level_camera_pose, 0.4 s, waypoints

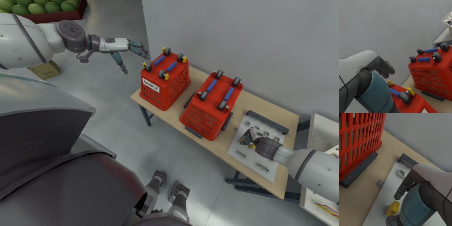R 508 760 222, -1 100 0, 59 0 80, 25, tips 21 26 153, 22 89 155, 9 54 93. L -179 392 517, 40 91 14, -85 42 -32, 119, tips 21 14 152, 30 -130 154, 6 -130 154. Base. Camera 809, 0 87 49, 100 0 0
R627690305499600500559500580025t500500500i500500500m500500500 L455598379540591514415542468119t500500500i500500500m500500500 B500500500

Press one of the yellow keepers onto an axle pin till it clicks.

R627691305499600501559500580023t500502500i500499500
